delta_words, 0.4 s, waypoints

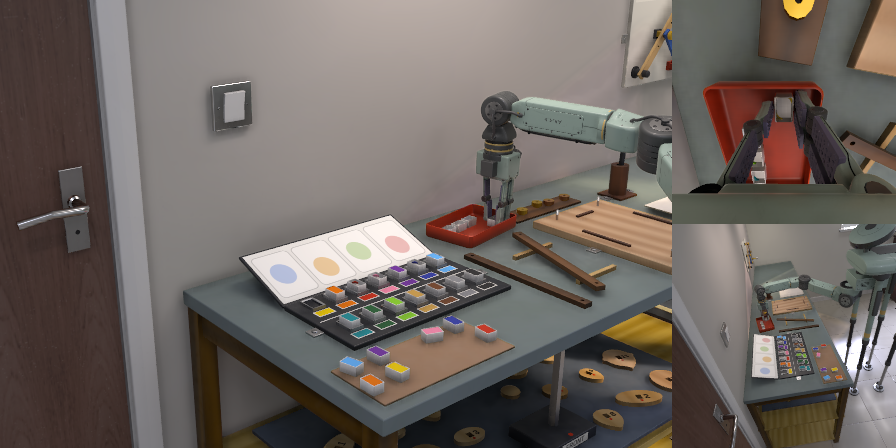R 360 665 1886, 1 100 0, 74 -1 -67, 26. Base. Camera 685, 0 34 94, 100 1 0

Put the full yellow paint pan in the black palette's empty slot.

R up 7 tipaway 0 open 1 B500500500
